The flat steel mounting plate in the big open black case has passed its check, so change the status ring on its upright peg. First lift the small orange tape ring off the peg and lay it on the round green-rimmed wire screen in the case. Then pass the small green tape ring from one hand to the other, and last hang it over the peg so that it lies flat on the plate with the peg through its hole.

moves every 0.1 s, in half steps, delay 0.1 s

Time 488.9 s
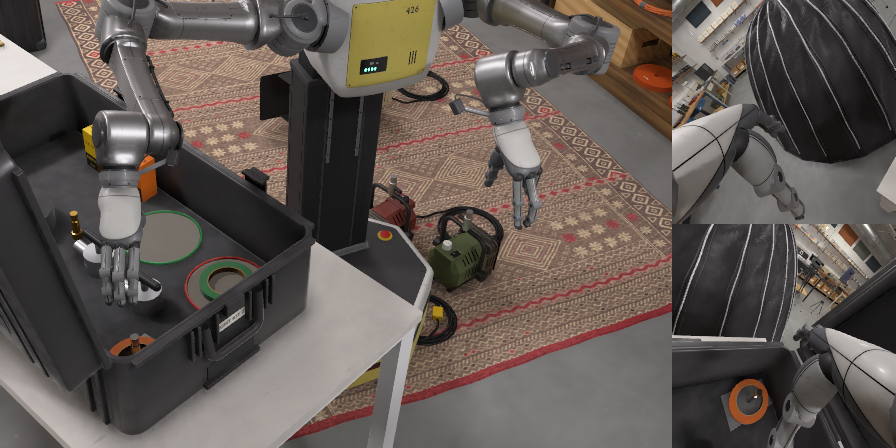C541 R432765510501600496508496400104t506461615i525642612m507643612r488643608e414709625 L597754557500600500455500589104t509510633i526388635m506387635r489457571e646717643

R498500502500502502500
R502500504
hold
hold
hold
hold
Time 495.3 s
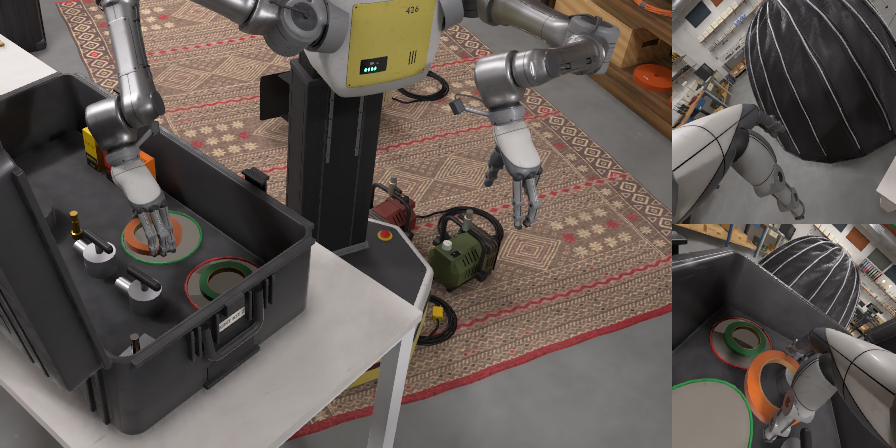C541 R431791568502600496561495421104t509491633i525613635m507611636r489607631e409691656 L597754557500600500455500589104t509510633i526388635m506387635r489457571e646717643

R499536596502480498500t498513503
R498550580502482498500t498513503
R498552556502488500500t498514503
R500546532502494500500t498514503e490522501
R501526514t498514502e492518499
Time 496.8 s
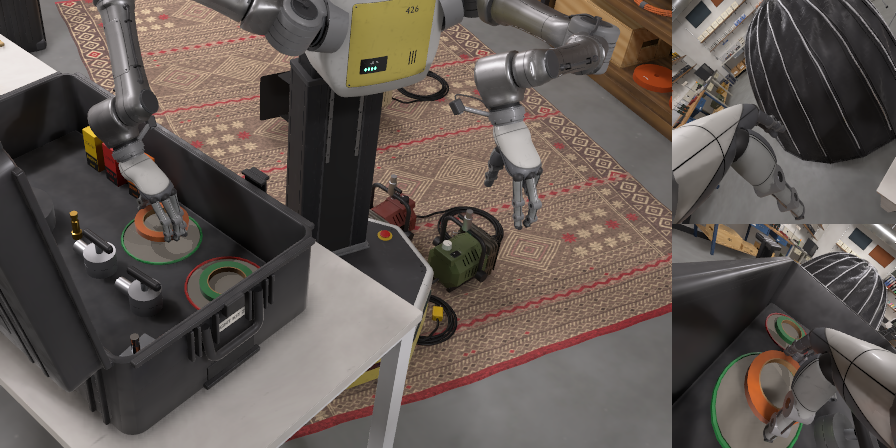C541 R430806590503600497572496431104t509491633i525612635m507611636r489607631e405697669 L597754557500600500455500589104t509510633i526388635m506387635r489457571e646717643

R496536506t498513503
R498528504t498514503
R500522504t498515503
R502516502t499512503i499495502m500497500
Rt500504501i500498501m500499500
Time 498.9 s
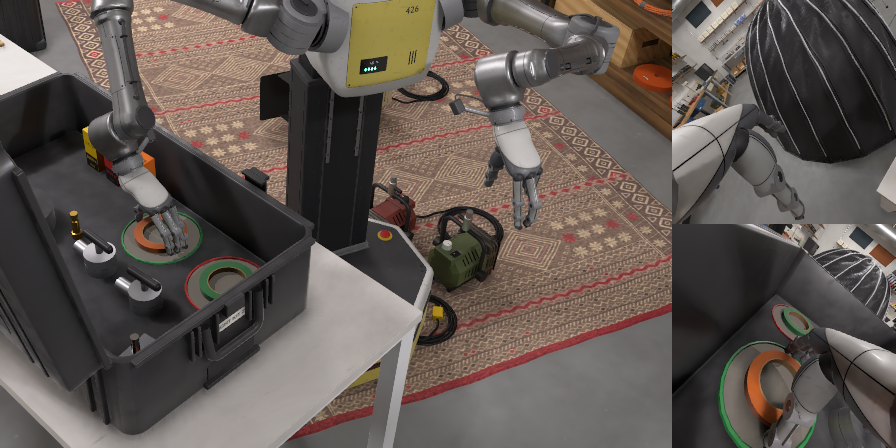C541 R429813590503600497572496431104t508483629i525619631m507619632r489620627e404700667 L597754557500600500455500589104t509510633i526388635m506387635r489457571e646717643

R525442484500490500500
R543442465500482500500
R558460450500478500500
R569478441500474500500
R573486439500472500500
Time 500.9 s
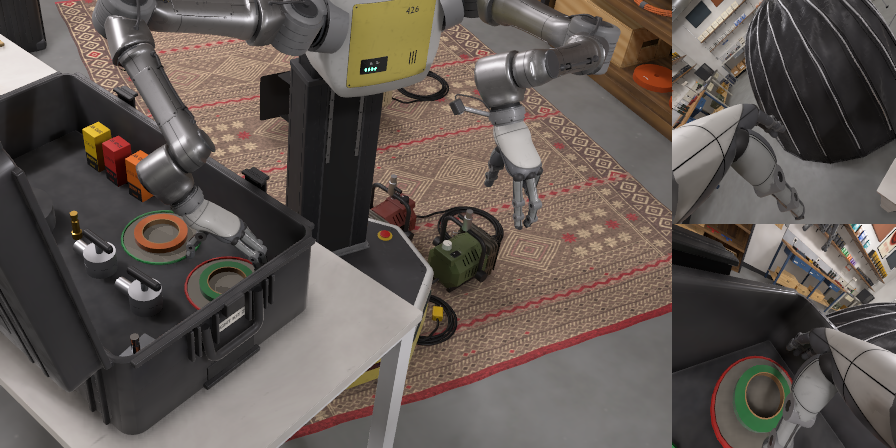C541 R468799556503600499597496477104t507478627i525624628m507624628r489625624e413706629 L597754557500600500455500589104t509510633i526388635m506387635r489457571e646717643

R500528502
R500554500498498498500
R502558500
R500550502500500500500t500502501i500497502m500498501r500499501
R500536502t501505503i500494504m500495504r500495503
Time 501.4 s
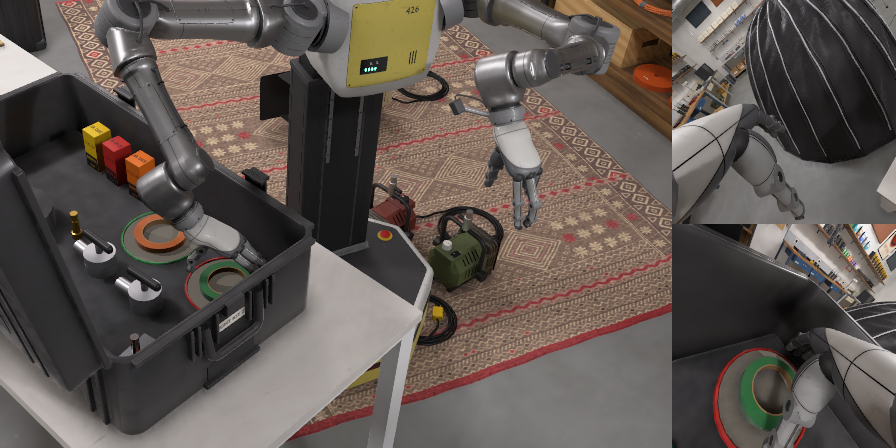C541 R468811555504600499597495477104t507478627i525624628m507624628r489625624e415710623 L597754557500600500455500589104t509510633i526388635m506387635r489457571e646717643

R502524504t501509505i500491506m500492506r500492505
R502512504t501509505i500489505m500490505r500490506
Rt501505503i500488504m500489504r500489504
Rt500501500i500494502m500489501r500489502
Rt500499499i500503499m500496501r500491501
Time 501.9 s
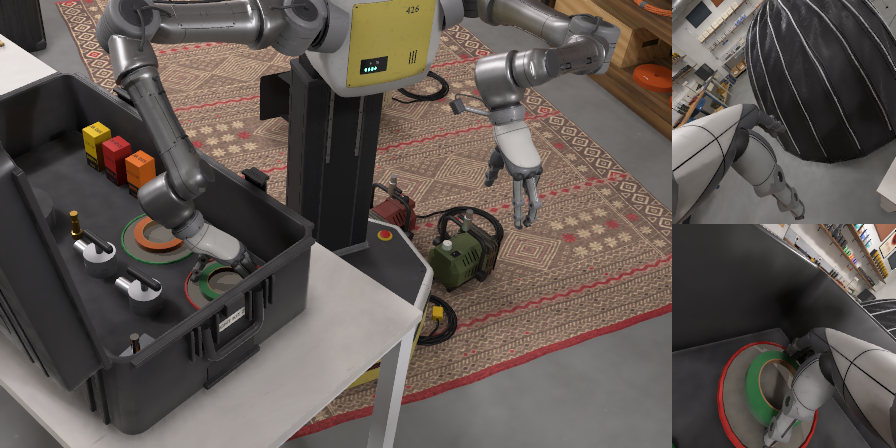C541 R468814556504600499597496477104t508485631i525610635m507610635r489610631e416711622 L597754557500600500455500589104t509510633i526388635m506387635r489457571e646717643

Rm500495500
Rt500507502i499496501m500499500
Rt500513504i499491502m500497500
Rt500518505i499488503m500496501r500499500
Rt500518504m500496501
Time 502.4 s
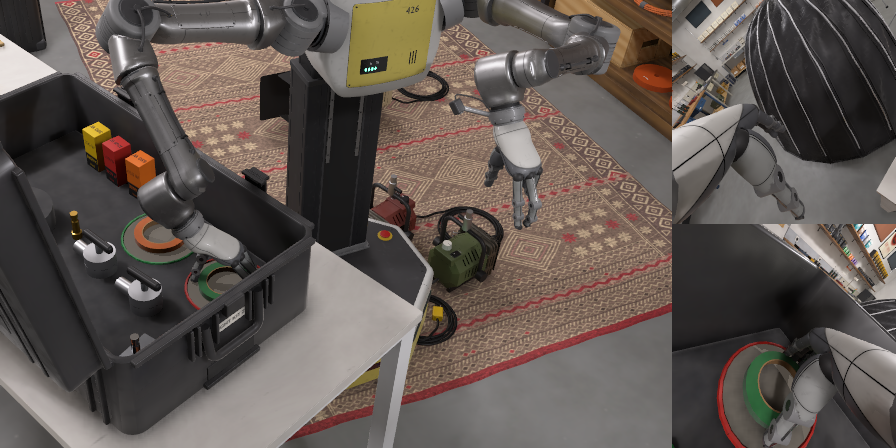C541 R468814556504600499597496477104t508487632i525609635m507608635r489605631e416711622 L597754557500600500455500589104t509510633i526388635m506387635r489457571e646717643

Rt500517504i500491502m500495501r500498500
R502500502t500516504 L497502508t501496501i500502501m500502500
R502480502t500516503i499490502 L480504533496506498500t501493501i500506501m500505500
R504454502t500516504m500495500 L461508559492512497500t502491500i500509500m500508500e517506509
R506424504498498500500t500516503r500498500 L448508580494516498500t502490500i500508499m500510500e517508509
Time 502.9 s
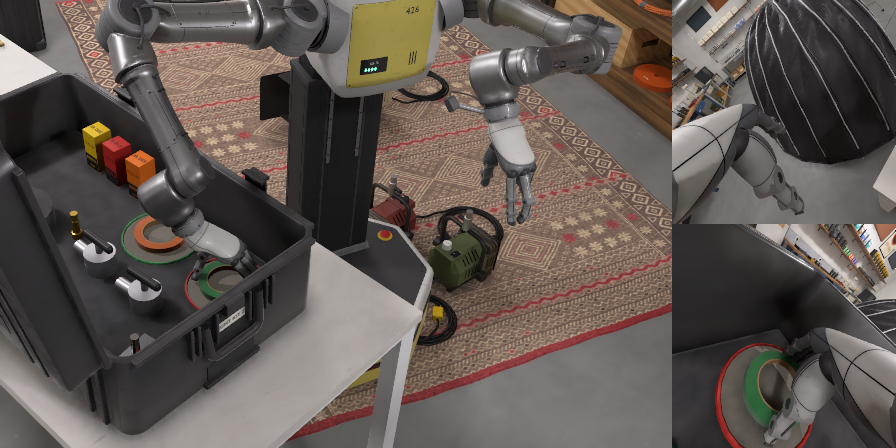C541 R468809555504600499597496477100t509491633i525608636m507607636r489604631e415709624 L592755563501600497459503591093t510503634i526395637m506392635r489457571e648718644

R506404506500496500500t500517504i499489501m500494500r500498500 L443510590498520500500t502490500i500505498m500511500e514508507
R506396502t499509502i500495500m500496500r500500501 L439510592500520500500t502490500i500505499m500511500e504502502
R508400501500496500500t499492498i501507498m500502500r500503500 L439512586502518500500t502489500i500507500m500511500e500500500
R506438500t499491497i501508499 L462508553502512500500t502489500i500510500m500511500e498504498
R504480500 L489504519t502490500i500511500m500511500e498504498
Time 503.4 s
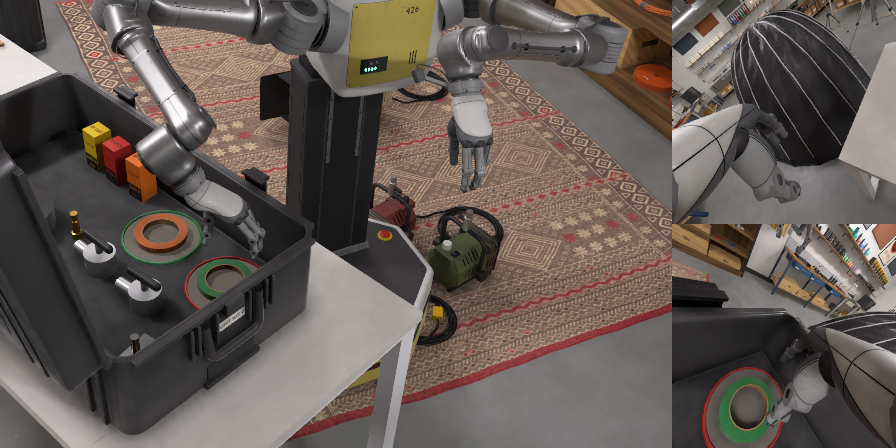C541 R470785556504600498598496481088t510500635i525604636m507603636r489605632e411704633 L578757584501600495474506596063t512487634i526406635m506410635r489457571e651719646

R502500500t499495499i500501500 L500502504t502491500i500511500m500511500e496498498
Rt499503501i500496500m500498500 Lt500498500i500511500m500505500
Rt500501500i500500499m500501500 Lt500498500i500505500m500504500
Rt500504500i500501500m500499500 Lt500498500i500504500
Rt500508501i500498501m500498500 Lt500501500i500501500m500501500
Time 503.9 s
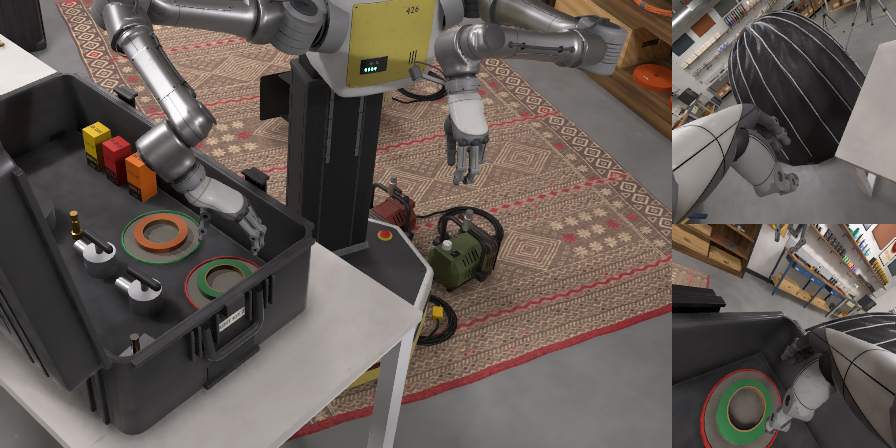C541 R470785556504600499598496480090t510498635i525604635m507604636r489605631e411704633 L578757584501600496474504596043t514479634i526419635m506420635r489457571e650719645

Rt500513501i499493501m500496500 Lt500501500i500500501
R498514506500502500500t499506500i500497500m500501499r500503499 Lt500498500i500501500m500501500
R491532509500504500500t497488497i500512497m500512497r500511497 Lt501488498i500505499m500505498r500500499
R485544513500504500500t496474493i500523492m500521494r500514495 Lt500499500i500502500m501500500
R485550513500504500500t496473492i500522492m500520494r500514495 Lt500501500r500500501
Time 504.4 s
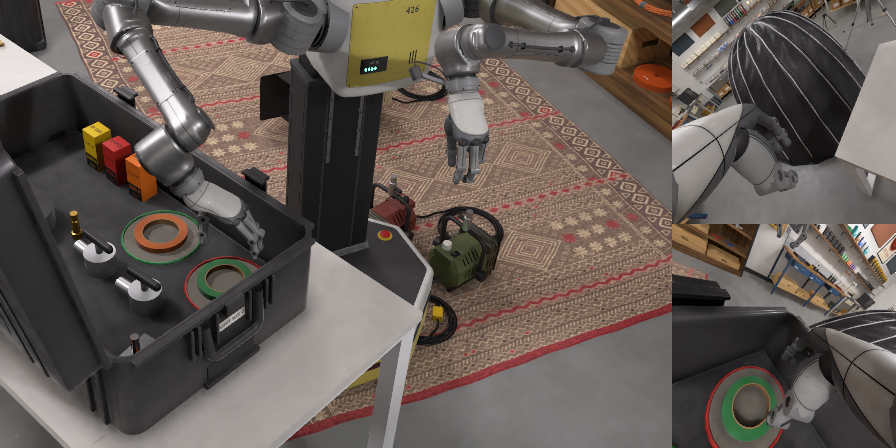C541 R468790557504600499598496478102t509495633i525612633m507613633r489615629e411704633 L578757584501600496474504596034t515473633i526423635m507423634r489457570e650719646

R491548509m500512495r500510495 Lt499504501m500498501r500500501
R498540506r500506497 Li500499500
R500524504
hold
R500500504
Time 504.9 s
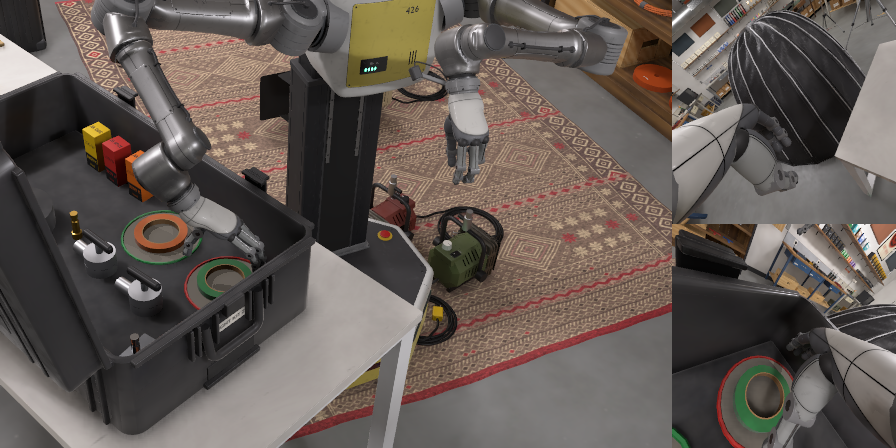C541 R466799558504600499597496477104t507478627i525624628m507625628r489625624e412706631 L578757584501600496474504596040t514477634i526421636m507421635r489457571e650719646

hold
R502500502500502500500
hold
hold
hold
R502528502
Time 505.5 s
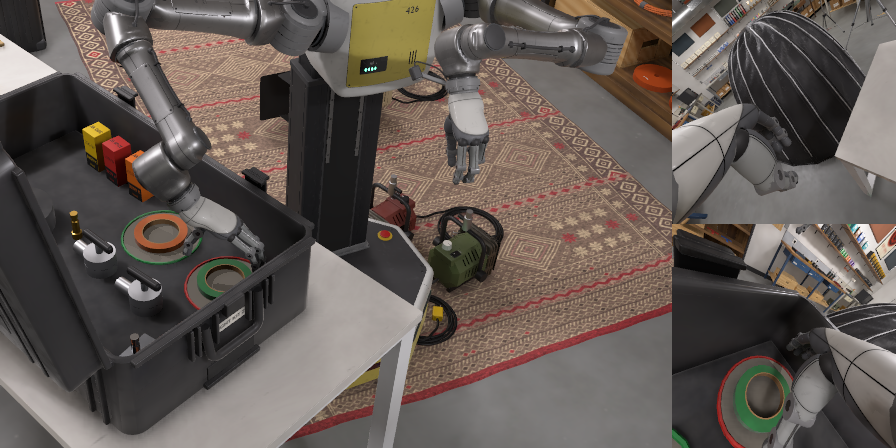C541 R466799558504600499597496476104t507478627i525625628m507625628r489625624e412706631 L578757584501600496474504596040t514477634i526421636m507421635r489457571e650719646

R502556500500498502500
R502560498
R502550500i500497501m500498501r500499501
R502536502t501504501i500493504m500495504r500496503
R500526506498500500500t501507503i500491506m500492505r500492505
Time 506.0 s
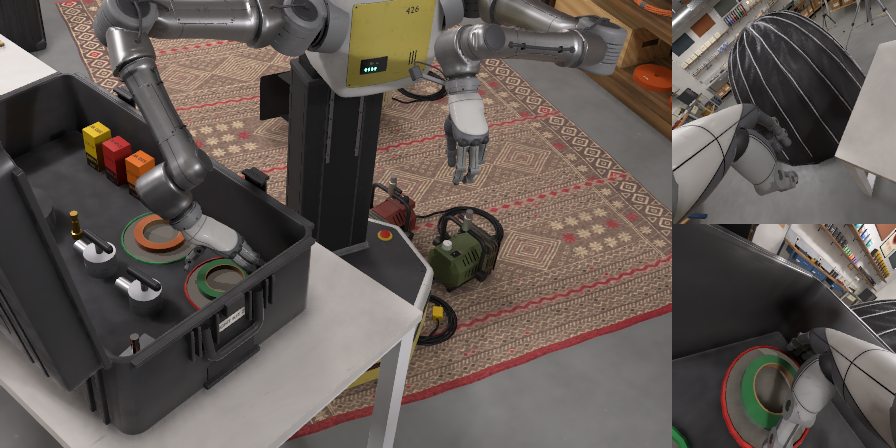C541 R467812557504600500597496477104t507478627i525623628m507624628r489625624e415710624 L578757584501600496474504596040t514477634i526421636m507421635r489457571e650719645

R502514504t501510505i500490506m500490506r500490506
Rt501508505i500489504m500489504r500489505
Rt501504502m500489502r500489503
Rt500500499m500495501r500491501
Rt500501500i500496500m500496501r500496500
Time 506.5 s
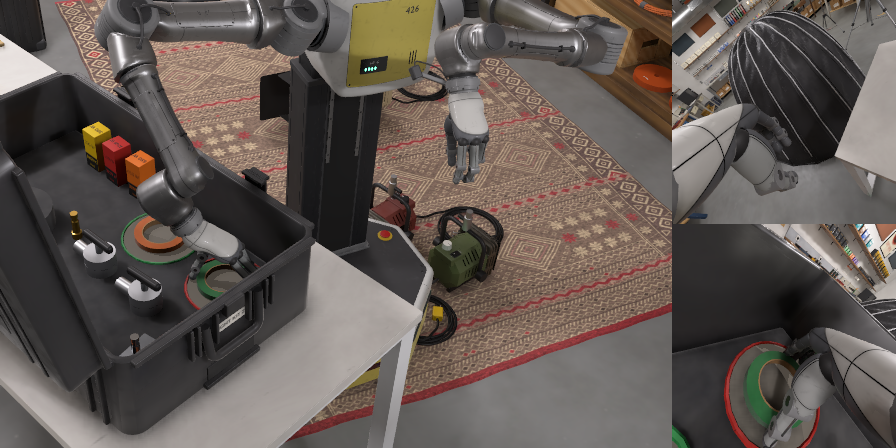C541 R467814557504600499597496477104t508485631i525609635m507610635r489609632e415710623 L578757584501600496474504596040t514477634i526421636m507421635r489457571e650719646

Rt501505502m500495501r500498500
Rt501508503
Rt500502500m500499500r500498500
Rt500507501i500496501m500498500r500497500
Rt500512502i500492501m500496500
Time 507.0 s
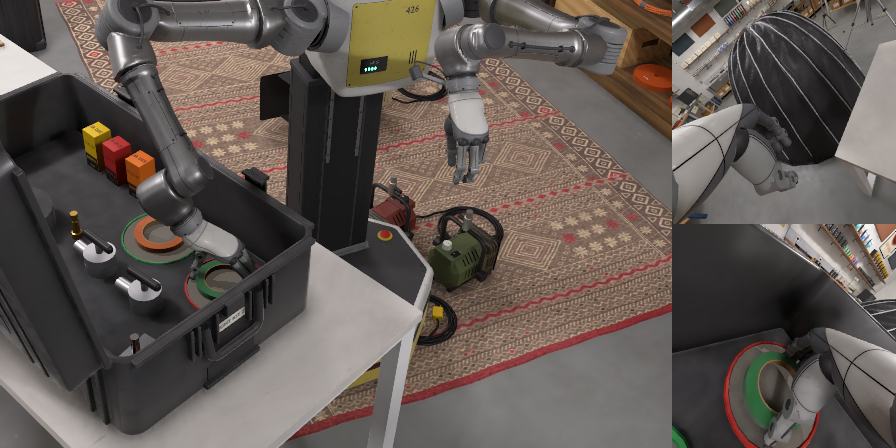C541 R467814557504600498597496477104t508486631i525606635m507609635r489605631e415710623 L578757584501600496474504596040t514477634i526421636m507421635r489457571e650719645

R500500504t500516504i499491502m500495501 L498502506
R502480504t499514503m500494501 L482504523500506500500
R504454502t499513503i499489502m500493501r500498500 L463506541500510500500
R504424502500498500500t499513502i499489501 L450508558500514500500
R504404502500496500500t499514502m500494500r500499500 L443510568500516500500
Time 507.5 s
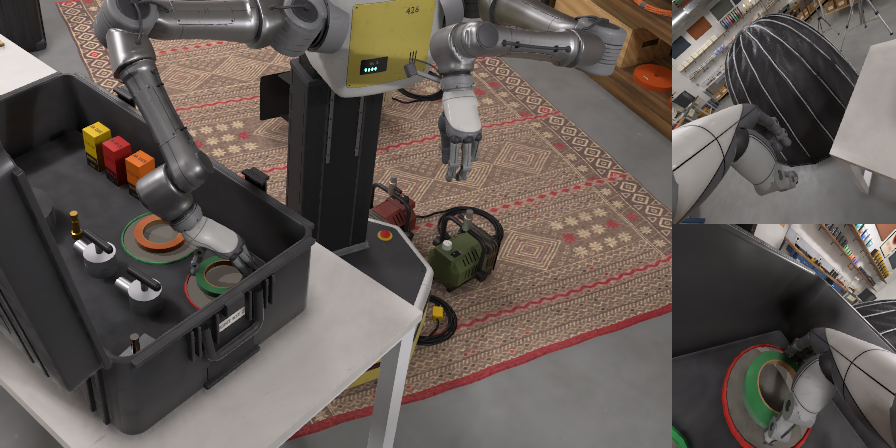C541 R467807557503600499597496477103t509488632i525605636m507608635r489602631e413707628 L572758590501600496479504598040t514477634i526421636m507421635r489457571e648719644

R508396503t499514503m500495500 L441510570500516500500
R510394501500496500500t499513502m500494500 L441512568500516500500e469504482
R514394501500492500500t499512502 L445516560502516500500e463512479
R520396499500488500500t499513503 L454522553502514500500e467512482
R536406499502480498500t499513503 L469528538e479508488
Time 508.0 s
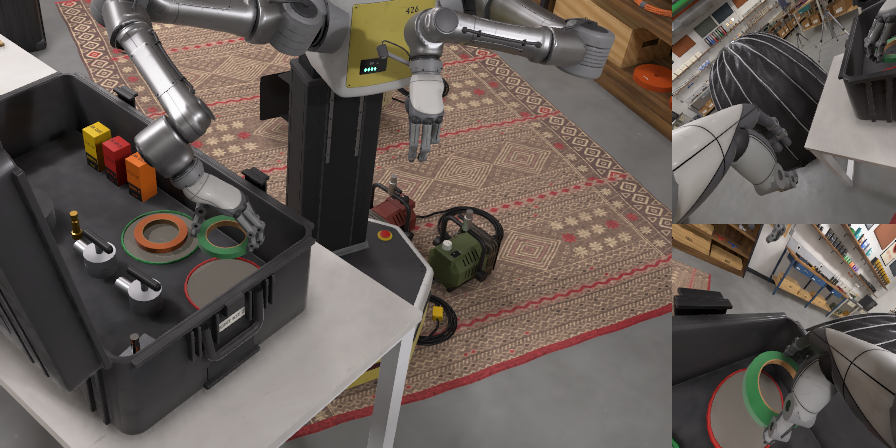C541 R469781557503600498598497482102t509489632i525606635m507609635r489602631e411703635 L557761606501600495493505600040t514477634i526421636m507421635r489457571e642719641

R552424500502472498500t499513503 L484530521500504500500e488510493
R562452497502466500500t499514503m500495501 L493518510e494510496
R566478497500462500500t499514503
R566494497500462500500t499514503
R564498499500462500500t499514502e543504433
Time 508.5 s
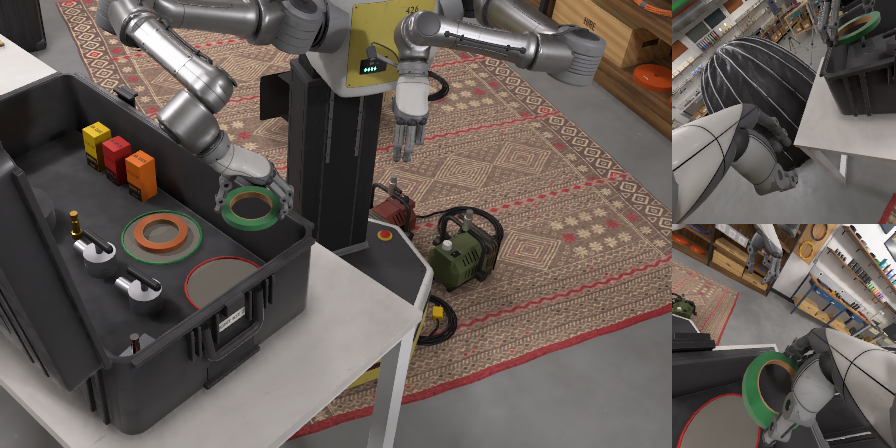C541 R482764556504600500600496509103t508487632i525605635m506608635r489602631e415704626 L553766611500600495497505600040t514477634i526421636m507421635r489457571e639722639

R564500499500462500500t499514502
R564500499500464500500t498514502
R564502499502464500500t498512502 L502502502
R564500497500464500500t498512502i499488502m501493500
R564500497500462500500t498512502
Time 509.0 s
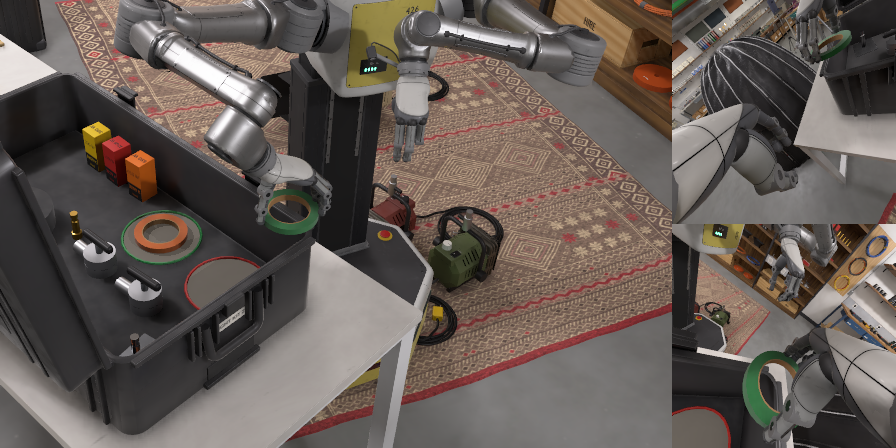C541 R502764555503600502588496547102t509489632i525606635m506609636r489602631e430706606 L553766611500600495497505600040t514477634i526421636m507421635r489457571e639722639

R564500499500462500500t498512502
R564500499500464500500t498512502m500494500
R564500499500464500500t498512502
R564500499500462500500t498512502e576506452
R564506499498464500500t498512502e580504454
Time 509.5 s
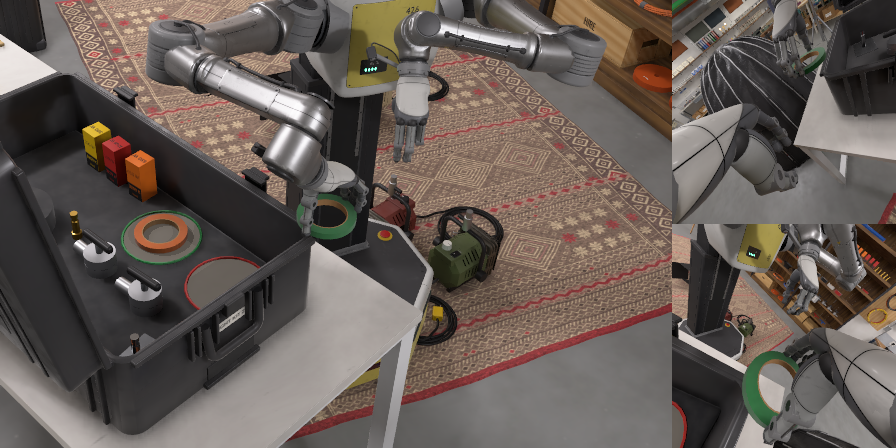C541 R519764553503600504566495575102t509489632i526606635m507609635r489602631e448709592 L553766611500600495497505600040t514477634i526421636m507421635r489457571e638722638

R562530501498466502500t498512502
R556558500500468502500t498512502
R542582499500474500500t498511502
R530598500498482500500t498511502e546546475
R522604502498488500500t498511502e538550481
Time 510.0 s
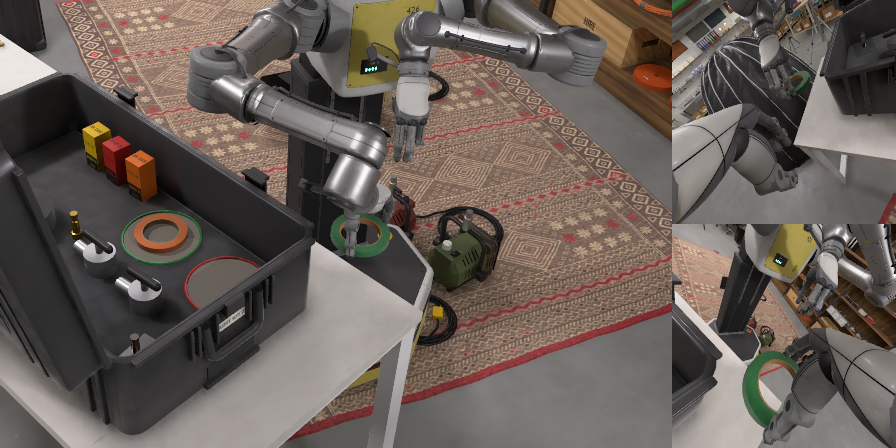C541 R533775552501600504543496590102t509489632i526606635m507609635r489602631e463716584 L553766611500600495497505600040t514477634i526421636m507421635r489457571e638722638

R518606503498492500500t498512502e533550484
R514606503498494500500t498512502e531554486
R512604503498494500500t498512502e531556488
R508602503500494500500t498512502e531556490
R508594503t498512502e531550494
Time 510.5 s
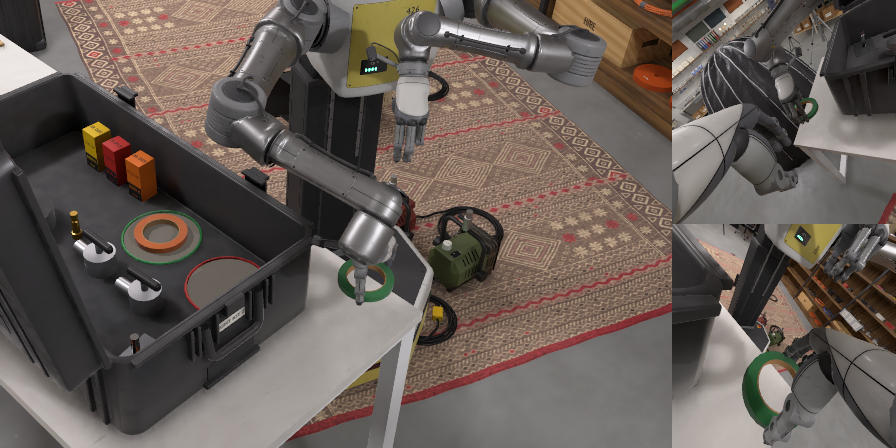C541 R538807552501600504534496594102t509488632i526605636m507608635r489602631e473733579 L553766611500600495497505600040t514477634i526421636m507421635r489457571e638722638

R506576504498498500500t497512502
R504554504t497512502
R502528502498498500500t497512502i498489501
Rt497512502
R500498504t497512502
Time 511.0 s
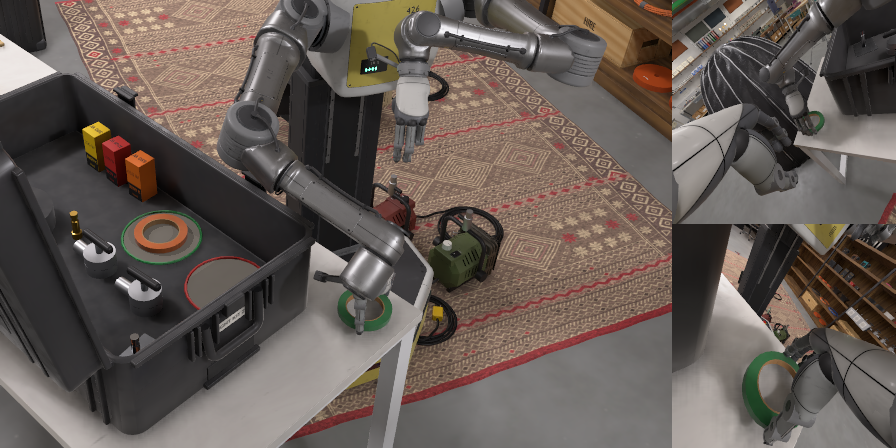C541 R539823552501600504532496595102t509488632i525605635m507608635r489602631e476740579 L553766611500600495497505600040t514477634i526421636m507421635r489457571e638722638

Rt497512502
Rt497511502m501494501
Rt497511502
Rt497511502
Rt497512502
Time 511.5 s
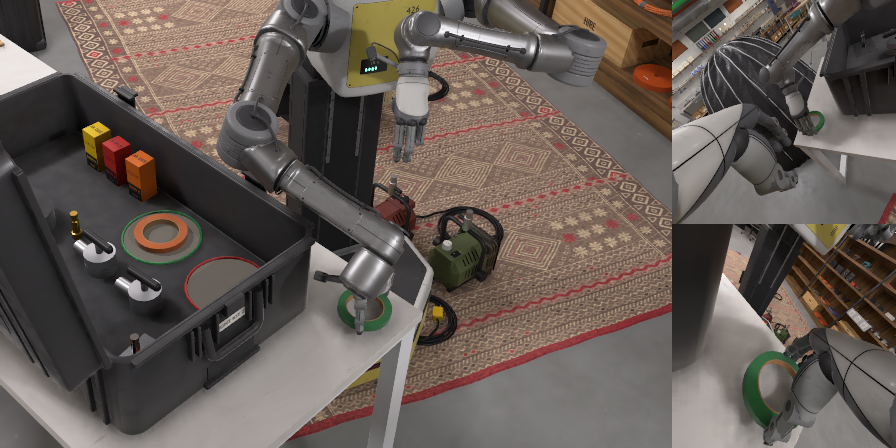C541 R538823552501600504532496595103t509488632i525605635m507608636r489602631e476740579 L553766611500600495497505600040t514477634i526421636m507421635r489457571e638722638

Rt497512502
Rt497512502
Rt497512502 L502502506
Rt497512502
Rt497512502
Rt497512502
Rt497512502
Rt497512502
R502508502t497512502
R504520502498500498500t497512502
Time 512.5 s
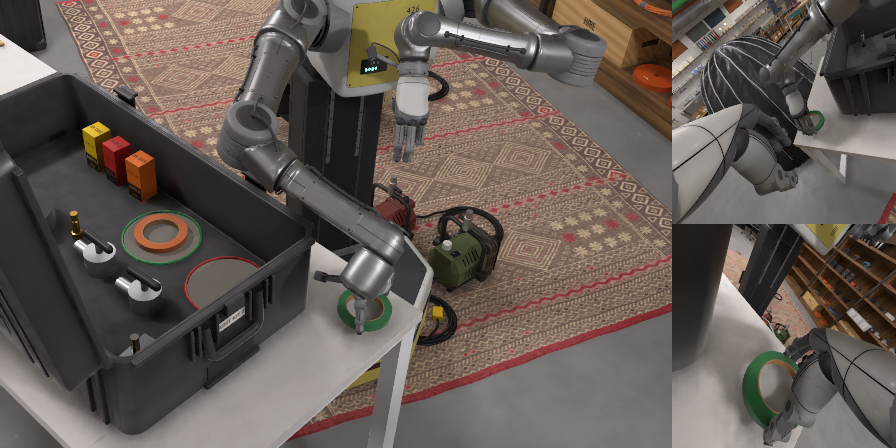C541 R538823552501600504532496595103t509488632i525605635m507608636r489602631e476741579 L553766611500600495497505600040t514477634i526421636m507421635r489457571e638722638

R504526502t497512502i499489502
R500524502t497512502
R500516502t498506501i499494501m500497500
Rt500499500i500500499m499500500
Rm500501500r500501500
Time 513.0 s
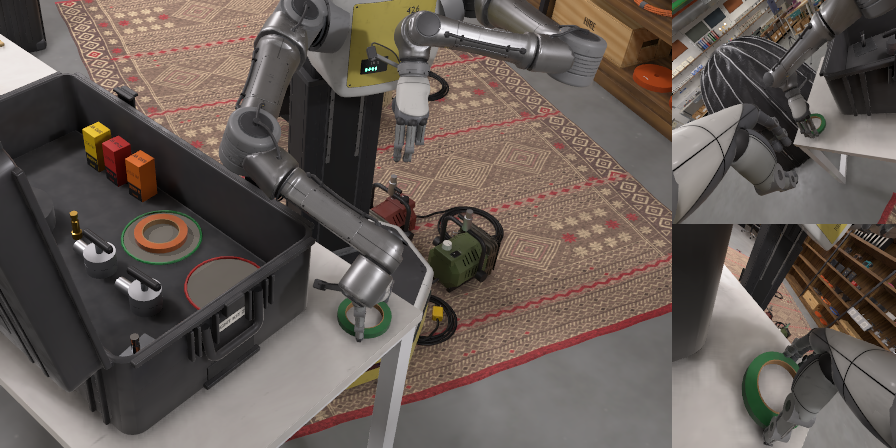C541 R539828552502600504532496595103t509488632i525606635m507608635r489602631e477744579 L553766611500600495497505600040t514477634i526421636m507421635r489457571e638722638

Ri500501500
Rt500501500m500501500r500502500
Rt500500501i499501500m500502500r500502500
Rt500496499i499505500m500506499r500506500
Rt499495497i500510497m500511496r500512499
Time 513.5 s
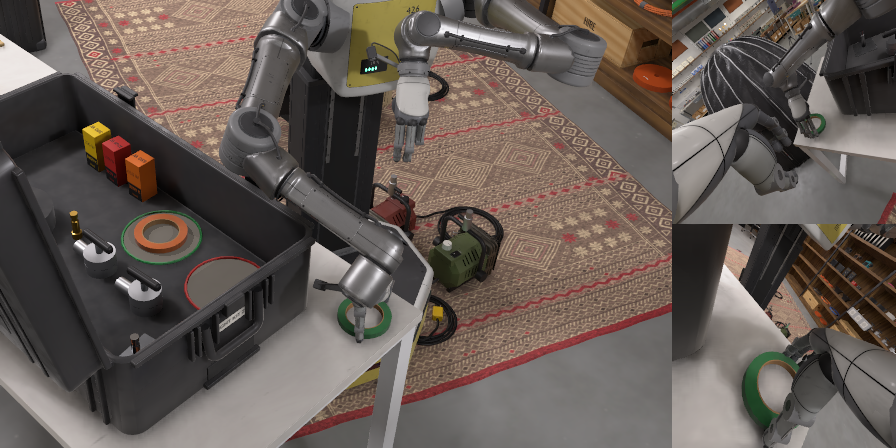C541 R539828552502600503532496595104t508485631i525608635m507610635r489604632e477744579 L553766611500600495497505600040t514477634i526421636m507421635r489457571e638722638

Rt499495497i500509497m500511496r500514497
Rt500499498m500505497
Rt500503501m499499500
hold
hold
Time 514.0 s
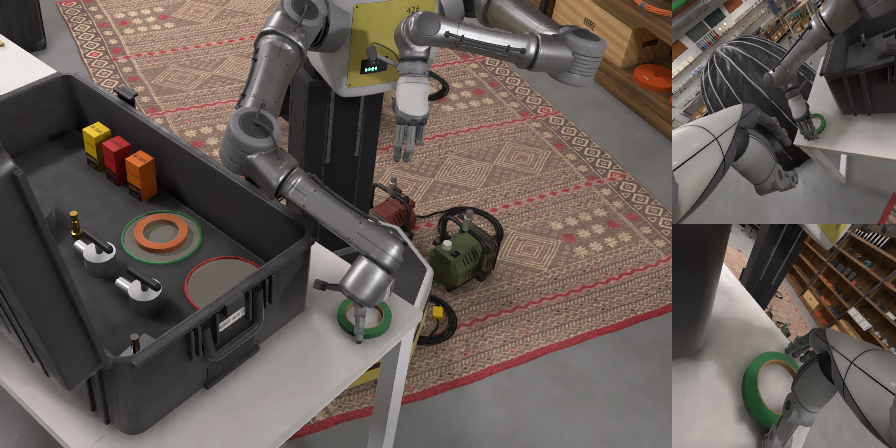C541 R539828552502600503532496595104t508483630i525618632m506619632r489619629e477744579 L553766611500600495497505600040t514477634i526421636m507421635r489457571e638722638

hold
hold
R500472502500502500500t500497498i500503498m500503498r500503498
R500442500502506502500t499494497i500507496m500507496r500506495e494466498 L500502504502500500500
R496426496502518504500t499493497i500507495m500507496r500507495e486454499
R495428492504528506500e480458502
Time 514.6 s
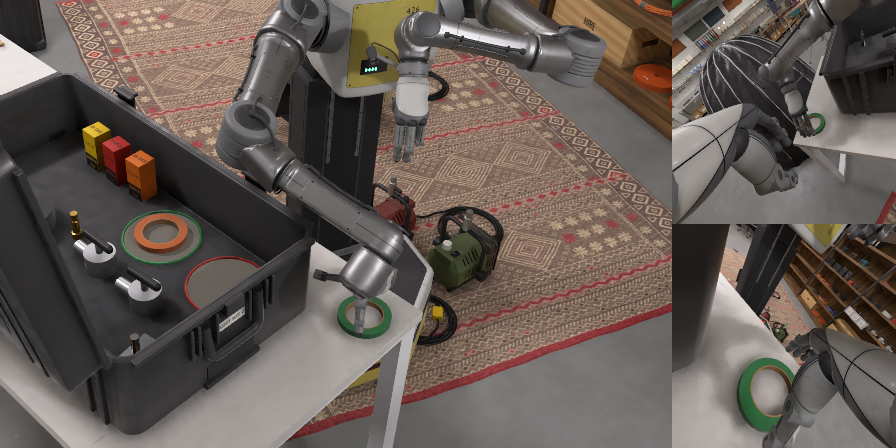C541 R539818551501600504538496592104t507479627i525624629m506624629r489624624e474737579 L553766611500600496497504600040t514477634i526421636m507421635r489457571e638722638

R493438487504534506500t500498499e482464503
R493450487504536506500e482470503
R493454487506536506500e484474505
R493456487506536504500e484474505 L502500502
R493460487506536504500
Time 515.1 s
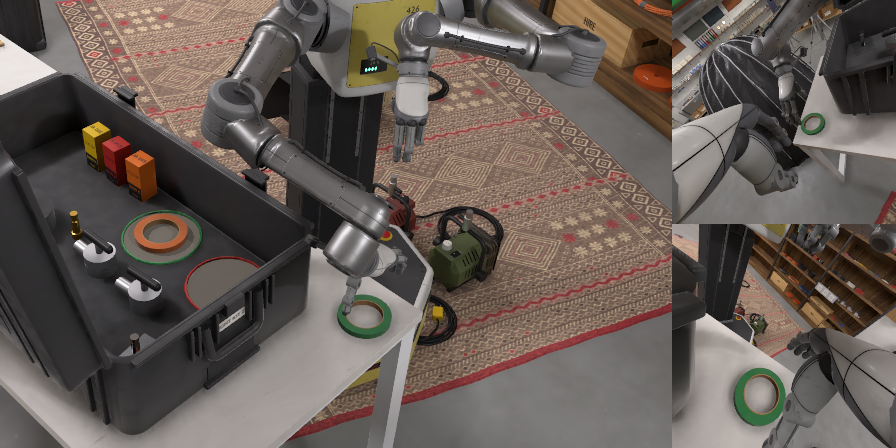C541 R536803547497600509567496574104t507477627i525625627m506626628r489626623e467728581 L553766611500600496497504600040t514477634i526421636m507421635r489457571e638722638

R493458487504536504500 L500504498500502500500
R493460487506536504500 L496524480500504500500
R493460487506536504500 L489544455500508500500
R493462485506536504500 L485558437500510502500
R493462487506536502500 L483566429498512502500
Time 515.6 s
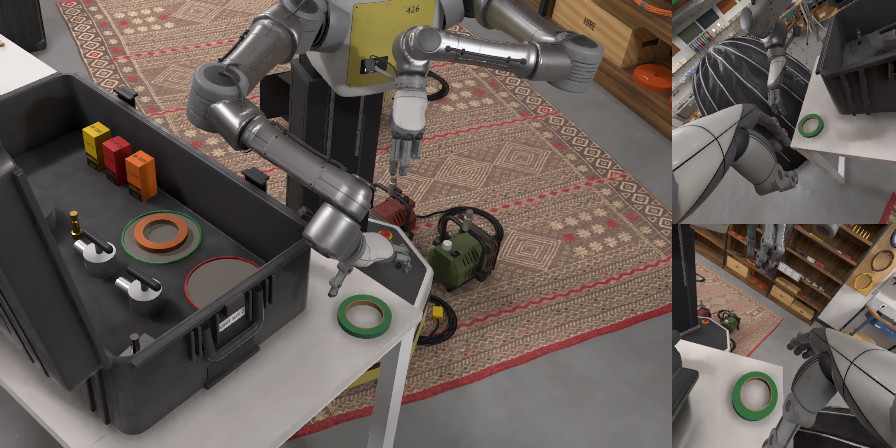C541 R534792543496599515588496547104t507477626i525625627m506626628r489626623e461722584 L550774602500600497502503600040t514477634i526421636m507421635r489457571e638727638

R493462487506536502500e483472511 L483570427498512502500
R491462487506536502500 L483570427498512502500
R491462489508536501500 L483568427498512502500
R491462489508538501500 L484568425498512502500e476552494
R491462487506536500500 L484570425498512502500
